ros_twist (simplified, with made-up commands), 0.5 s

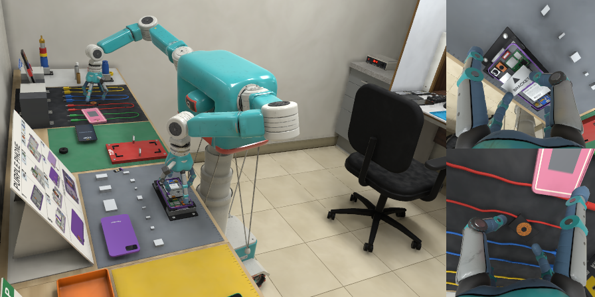R 382 -560 36, 5 7 -100, 80 -60 0, 62, tips 0 -38 123, 92 0 112, 0 38 123, -92 0 112. L 367 335 64, 1 0 -100, 99 -11 0, 42, tips 0 28 122, 78 0 121, 0 -28 122, -76 0 122. Base. Camera 833 1233 740, -50 -73 -46, -85 52 11

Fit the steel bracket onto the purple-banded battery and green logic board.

right_twist: {linear: {x: 0.000, y: 0.000, z: 0.000}, angular: {x: 0.00, y: 0.00, z: 0.00}}
right_gripper: {position: 0.062}
right_thumb: {thumb_x: 0.000, thumb_y: 0.000, thumb_z: 0.000}
right_index: {index_x: 0.000, index_y: 0.000, index_z: 0.000}
right_middle: {middle_x: 0.000, middle_y: 0.000, middle_z: 0.000}
right_ring: {ring_x: 0.000, ring_y: 0.000, ring_z: 0.000}
left_twist: {linear: {x: -0.001, y: 0.001, z: -0.010}, angular: {x: 0.00, y: 0.00, z: -0.02}}
left_gripper: {position: 0.027}
left_thumb: {thumb_x: 0.000, thumb_y: 0.000, thumb_z: 0.000}
left_index: {index_x: 0.000, index_y: 0.000, index_z: 0.000}
left_middle: {middle_x: 0.000, middle_y: 0.000, middle_z: 0.000}
left_ring: {ring_x: 0.000, ring_y: 0.000, ring_z: 0.000}
cmd_vel: {linear: {x: 0.000, y: 0.000}, angular: {z: 0.000}}
